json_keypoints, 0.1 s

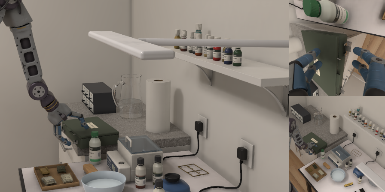R 770 262 53, 58 13 -80, -79 -15 -60, 78, tips 18 -47 147, 18 47 147, -18 47 147, -18 -47 147. Base. Camera 461 -1559 611, 31 93 -21, 95 -31 0
{"arm": {"points": [700.0, 246.1, 149.6, 808.6, 269.0, 82.5, 731.3, 254.3, 24.0], "thumb": [18.4, -47.0, 146.8], "index": [18.4, 47.1, 146.9], "middle": [-18.4, 47.0, 146.7], "ring": [-18.4, -46.8, 146.9]}, "base": [0.0, 0.0, 0.000]}

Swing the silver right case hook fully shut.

{"arm": {"points": [703.5, 237.4, 146.0, 813.6, 261.5, 80.3, 732.9, 245.3, 19.1], "thumb": [18.4, -49.3, 146.8], "index": [18.4, 49.3, 146.8], "middle": [-18.4, 49.2, 146.6], "ring": [-18.4, -49.1, 146.8]}}
